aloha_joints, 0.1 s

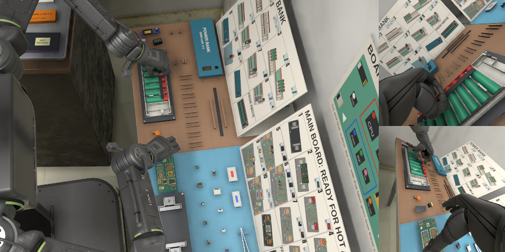R joints 82 29 -102 124 41 -63 68, 412 27 935, 0 0 -100, 76 65 0, 81, tips 13 -10 103, 18 89 104, 3 90 105, -10 90 102, -24 88 86. L joints 90 77 -120 122 34 -44 68, 453 309 887, 0 0 -100, -100 7 0, 0, tips 14 -33 91, 16 -43 92, 5 -37 62, -8 -34 55, -18 -33 50. Torso joints 749. Base. Camera 417 -417 2140, 7 39 -92, 99 -16 1
[1.576, 1.353, -2.098, 2.138, 0.601, -0.763, 1.189, 0.00, 0.014, -0.033, 0.091, 0.016, -0.043, 0.092, 0.005, -0.037, 0.062, -0.008, -0.034, 0.055, -0.018, -0.033, 0.050, 1.438, 0.507, -1.780, 2.161, 0.715, -1.094, 1.182, 1.00, 0.013, -0.010, 0.103, 0.018, 0.089, 0.104, 0.003, 0.090, 0.105, -0.010, 0.090, 0.102, -0.024, 0.088, 0.086, 0.749, 0.000, 0.000, 0.000]

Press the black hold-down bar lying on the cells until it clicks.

[1.548, 1.337, -2.101, 2.118, 0.567, -0.746, 1.218, 0.00, 0.015, -0.035, 0.089, 0.017, -0.040, 0.090, 0.005, -0.037, 0.061, -0.008, -0.034, 0.055, -0.018, -0.033, 0.049, 1.438, 0.507, -1.780, 2.161, 0.715, -1.093, 1.181, 1.00, 0.013, -0.010, 0.103, 0.018, 0.089, 0.104, 0.003, 0.090, 0.105, -0.011, 0.090, 0.102, -0.024, 0.088, 0.086, 0.749, 0.000, 0.000, -0.001]
